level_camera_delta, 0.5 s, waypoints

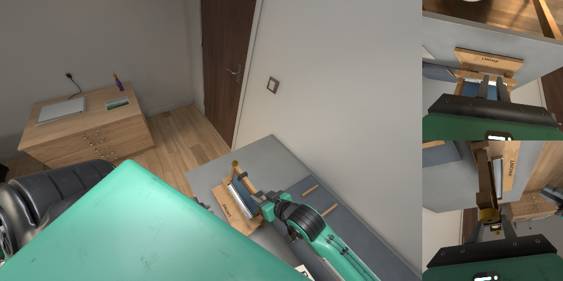R 192 618 227, -33 71 62, -88 1 -48, 39. L -10 720 199, 58 75 30, -47 1 88, 18. Base. Head 32 50. Camera 865, 0 77 64, 100 0 0

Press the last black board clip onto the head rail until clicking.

R500501500497500499461 L500500501500500500500 B500500500
